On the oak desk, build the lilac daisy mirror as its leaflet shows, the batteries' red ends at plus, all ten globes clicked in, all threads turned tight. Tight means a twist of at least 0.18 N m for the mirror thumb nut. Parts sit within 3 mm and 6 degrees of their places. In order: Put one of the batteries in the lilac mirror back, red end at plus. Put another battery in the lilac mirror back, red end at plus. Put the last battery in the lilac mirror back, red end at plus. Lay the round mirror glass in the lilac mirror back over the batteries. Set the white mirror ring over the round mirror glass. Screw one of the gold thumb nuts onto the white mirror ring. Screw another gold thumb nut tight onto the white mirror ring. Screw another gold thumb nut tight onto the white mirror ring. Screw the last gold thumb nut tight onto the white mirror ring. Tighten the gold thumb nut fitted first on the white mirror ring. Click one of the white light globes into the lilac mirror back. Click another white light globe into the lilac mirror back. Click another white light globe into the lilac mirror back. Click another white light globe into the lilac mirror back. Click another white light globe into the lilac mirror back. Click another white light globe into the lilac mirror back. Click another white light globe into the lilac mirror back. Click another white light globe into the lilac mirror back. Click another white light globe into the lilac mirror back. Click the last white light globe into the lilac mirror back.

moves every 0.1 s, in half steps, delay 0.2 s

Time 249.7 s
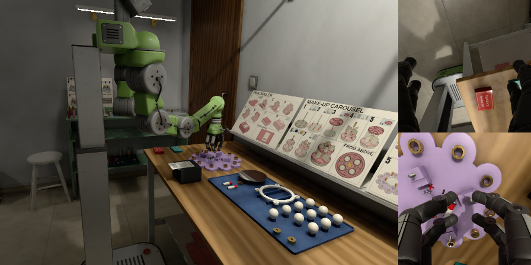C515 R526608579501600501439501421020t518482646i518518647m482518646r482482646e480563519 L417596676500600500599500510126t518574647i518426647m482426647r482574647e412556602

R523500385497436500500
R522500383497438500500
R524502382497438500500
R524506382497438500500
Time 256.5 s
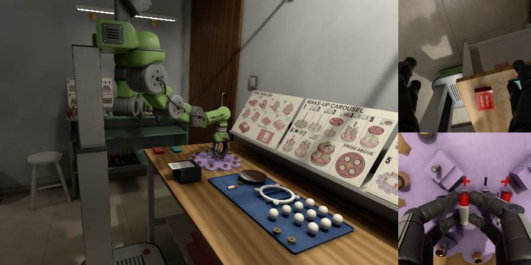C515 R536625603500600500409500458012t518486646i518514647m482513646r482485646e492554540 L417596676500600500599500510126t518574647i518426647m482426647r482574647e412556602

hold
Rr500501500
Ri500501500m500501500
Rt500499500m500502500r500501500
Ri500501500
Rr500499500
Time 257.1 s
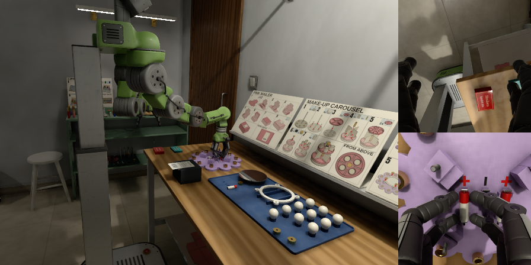C515 R536625603500600500409500458015t518484646i518516647m482515646r482485646e492554540 L417596676500600500599500510126t518574647i518426647m482426647r482574647e412556602

hold
R498494497
R498478497
R499460496500502500500t500498500i500502500m500503500r500498500
R500440487500512500500r500498501
R501434474500524500500i500502500
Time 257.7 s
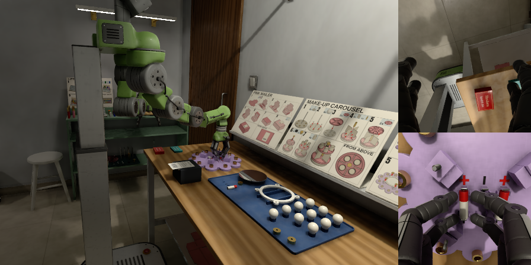C515 R536623603500600500409500458016t518484646i518516647m482516646r482484646e492554540 L417596676500600500599500510126t518574647i518426647m482426647r482574647e412556602

R501442459500534500500
R502460443498538501500
R504474429498538501500
R507482422498538501500
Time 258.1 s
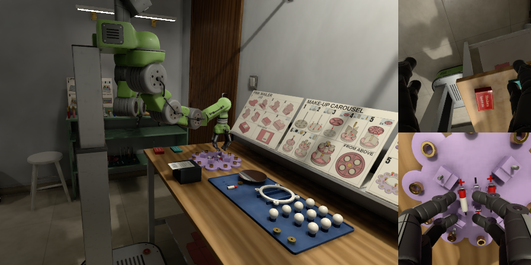C515 R536611598501600501403501475020t518482646i518518647m482519646r482482647e491556536 L417596676500600500599500510126t518574647i518426647m482426647r482574647e412556602

R506490415498540501500
R505496414498540501500
R505498411498540501500
R507500410498540501500
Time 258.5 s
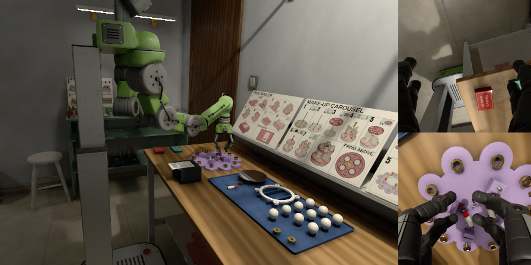C515 R538608582501600501400501503020t518482646i518518647m482519646r482482647e488562526 L417596676500600500599500510126t518574647i518426647m482426647r482574647e412556602

R507500410498540501500
R507500410498540501500
R507500410498540501500e485506454
R507502410498538501500
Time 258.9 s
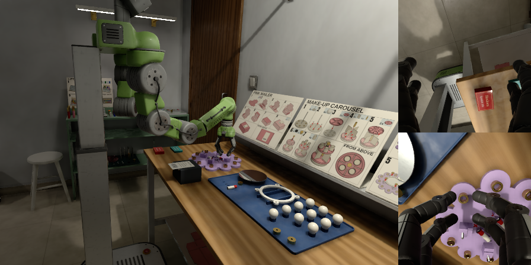C515 R539607564501600501405501530020t518482646i518518647m482519646r482482647e485567515 L417596676500600500599500510126t518574647i518426647m482426647r482574647e412556602

R506502408498538501500
R504502409498540501500
R505498411498540501500
R507500410498538501500
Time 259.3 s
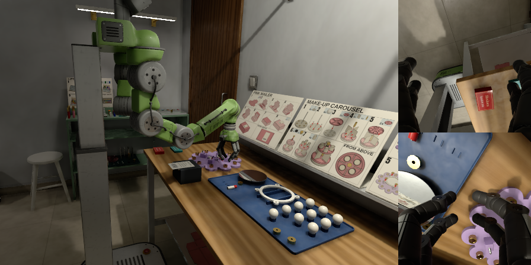C515 R541608546501600501416500555020t518482646i518518647m482519646r482482647e481570505 L417596676500600500599500510126t518574647i518426647m482426647r482574647e412555602

R507504410498538501500
R505508411498540501500
R506516412498540501500
R506526415498536501500
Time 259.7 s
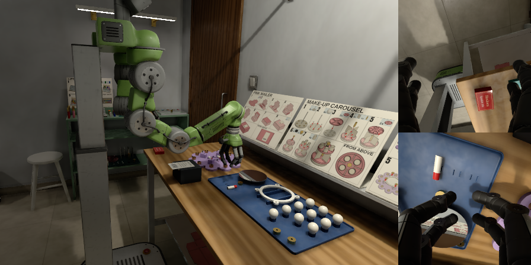C515 R542608528500600500435500576020t518482646i518518647m482519646r482482647e478572496 L417596676500600500599500510126t518574647i518426647m482426647r482574647e412555602

R505546434500528500500
R501564459500518500500
R501564482
R500548493
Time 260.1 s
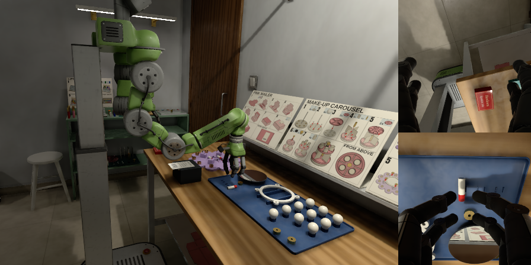C515 R543615513500600501454499589020t518482646i518518647m482519646r482482647e475576491 L417596676500600500599500510126t518574647i518426647m482426647r482574647e412555602

R499528498499500498500
R497512500
R499502498
hold
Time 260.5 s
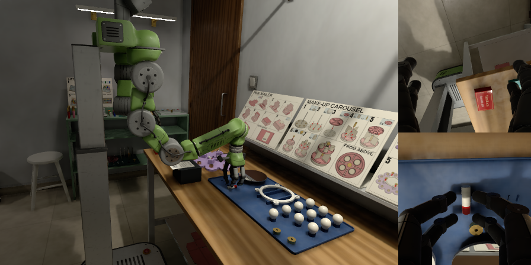C515 R543624512500600500456500590020t518482646i518518647m482519646r482482647e473582489 L417596676500600500599500510126t518574647i518426647m482426647r482574647e412555602

hold
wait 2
R496508501500502500500
R494518502
R496524501
